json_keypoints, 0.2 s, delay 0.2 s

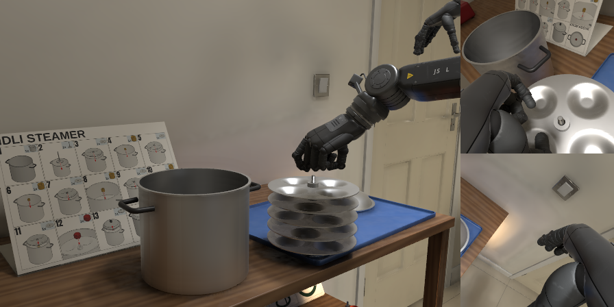R 434 41 460, 0 0 -100, 100 0 0, 96, tips 15 -12 123, 21 106 124, 4 106 125, -13 107 122, -28 104 102. L 371 631 191, 30 -17 -94, -48 -88 1, 21, tips 16 -22 107, 16 -73 110, 7 -44 75, -10 -40 66, -21 -39 59. Base. Camera -234 1372 403, 76 -63 -18, -64 -77 0
{"right": {"points": [434.4, 41.4, 579.7, 376.3, 41.1, 459.8, 492.3, 41.0, 459.6], "thumb": [14.9, -12.0, 123.1], "index": [21.1, 105.6, 124.2], "middle": [3.9, 106.3, 125.3], "ring": [-12.5, 106.7, 121.6], "little": [-28.2, 104.4, 102.2]}, "left": {"points": [335.5, 650.9, 304.0, 361.1, 612.5, 191.4, 381.0, 648.9, 191.1], "thumb": [16.4, -21.8, 107.4], "index": [16.4, -72.8, 109.9], "middle": [6.6, -43.5, 75.0], "ring": [-9.8, -39.9, 65.8], "little": [-21.4, -38.6, 59.2]}, "base": [0.0, 0.0, 0.000]}

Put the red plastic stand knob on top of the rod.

{"right": {"points": [434.5, 41.5, 579.7, 376.2, 41.2, 459.8, 492.2, 41.1, 459.6]}, "left": {"points": [335.4, 650.8, 304.1, 343.2, 579.7, 191.6, 398.9, 681.5, 190.9], "thumb": [17.1, 11.6, 123.3], "index": [22.5, -102.5, 125.2], "middle": [6.5, -102.8, 125.7], "ring": [-9.9, -39.9, 65.9], "little": [-21.1, -38.6, 59.2]}, "base": [0.0, -0.1, 0.000]}
